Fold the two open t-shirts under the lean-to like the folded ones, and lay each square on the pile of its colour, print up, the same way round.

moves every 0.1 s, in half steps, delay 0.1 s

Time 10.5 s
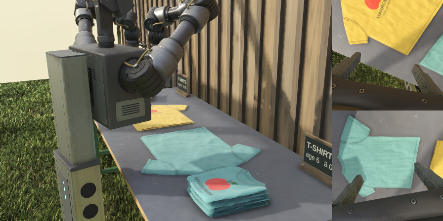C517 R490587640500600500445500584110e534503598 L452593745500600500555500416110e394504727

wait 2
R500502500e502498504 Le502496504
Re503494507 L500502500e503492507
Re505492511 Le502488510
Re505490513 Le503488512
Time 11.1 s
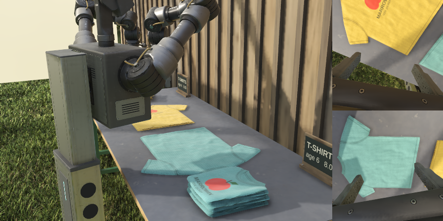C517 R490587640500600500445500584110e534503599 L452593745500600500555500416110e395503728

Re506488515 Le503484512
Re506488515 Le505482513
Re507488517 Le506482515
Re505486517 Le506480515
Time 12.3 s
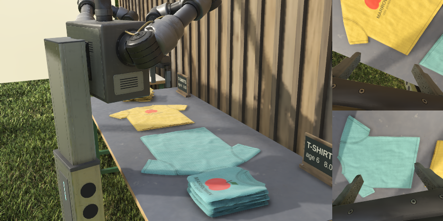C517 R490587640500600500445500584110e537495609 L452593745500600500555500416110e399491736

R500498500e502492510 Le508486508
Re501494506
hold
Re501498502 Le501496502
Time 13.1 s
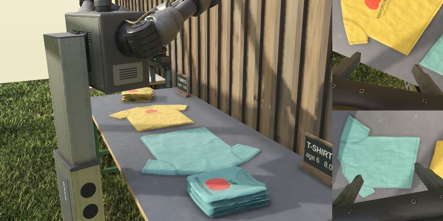C517 R489587640500600500445500584110e537493611 L452593745500600500555500416110e401488738

R506532482500516500495
R510566467500532500490
R512584458500540500500
R515582459500542500490 L502498499
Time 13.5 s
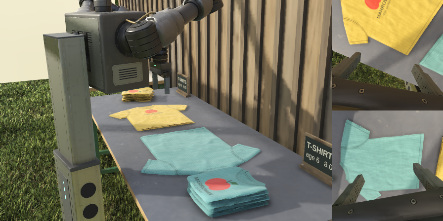C517 R491598635500600500461500592100e540502612 L452593745500600500555500416110e401488738

R514580457500542500500
R512578458500542500495
R512574456500540500500
R513572453500540500493
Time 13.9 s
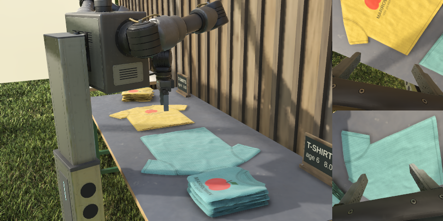C517 R493612628500600500487500599090e544513612 L452593745500600500555500416110e401488738

R512572451500540500500
R510572446500540500492
R503572440500542500500e510570487
R497572436500542500493
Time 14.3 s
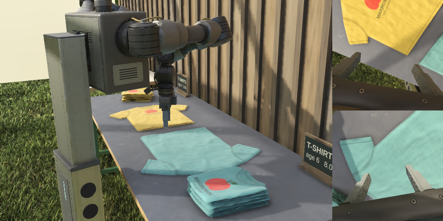C517 R496627617500600500515500599075e548528609 L452593745500600500555500416110e401488738

R490568435500542500500
R487562438500540500492
R484554446500540500500
R482546453500540500500
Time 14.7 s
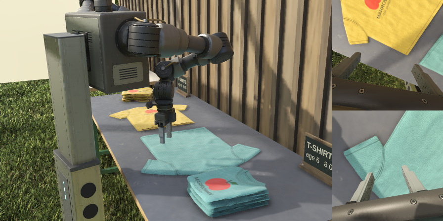C517 R493643603500600500547500588060e549548605 L452593745500600500555500416110e401488738

R478538459500538500500
R477534466500536500495
R474530470500536500500
R475528472499536498500
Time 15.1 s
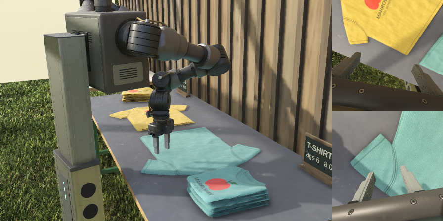C517 R488650596500600500569500572055e545558605 L452593745500600500555500416110e401488738

R473524472499536498500
R471522473500534500496
R468520477500534500500
R466518477500536500497e459530517
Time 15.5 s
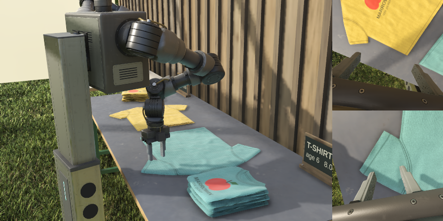C517 R483654591500600500583500556051e540565606 L452593745500600500555500416110e401488738

R464512481500536500500e454524524
R465506484500534500500e454522524
R478502490500522500500
R491500495
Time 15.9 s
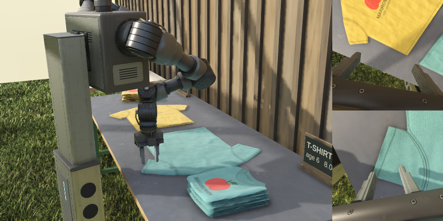C517 R476657587500600500594500533048e530571611 L452593745500600500555500416110e401488738

hold
hold
R500500500
L498500501
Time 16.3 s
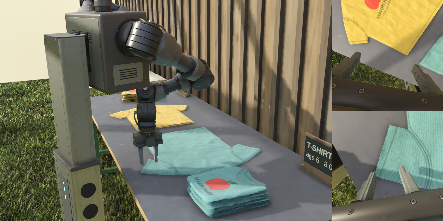C517 R476657587500600500595500533048e530571611 L452593744500600500555500416110e401488738

L493500503
L485502506502498499500
L474504511502496499500
L462508514502494499500e462508499
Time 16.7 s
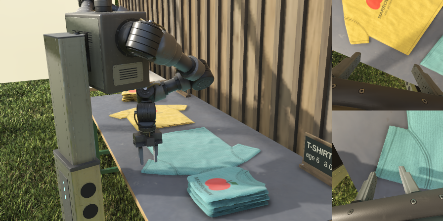C517 R476657587500600500595500533048e530571611 L449593746500600501556501417110e398489738

L452512516501492497500e455512497
L445518515499492498500e445518497
L437524511499492498500e438528496
L432534505499492498500e430536495
